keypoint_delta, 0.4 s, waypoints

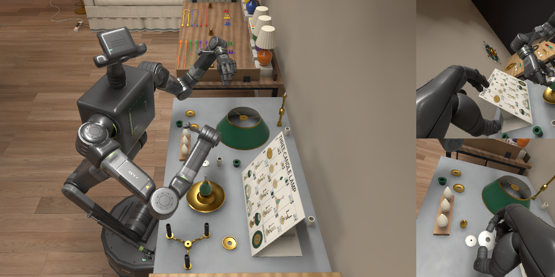R -24 1022 1030, -28 95 12, 39 -1 92, 15, tips 17 25 107, 17 66 108, 6 45 62, -10 43 56, -22 42 50. L 78 857 1281, 15 76 -63, -18 65 74, 63, tips 15 -8 125, 24 -85 126, 6 -86 125, -10 -41 66, -21 -39 59. Base. Camera 1197, 0 69 73, 100 0 0

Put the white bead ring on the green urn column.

R523497382505500512493500484t500508497i502491497m500500500r500499500l500500500 L500500500501497497499502504t500500500i500500500m500500500r500500500l500500500 B500500500
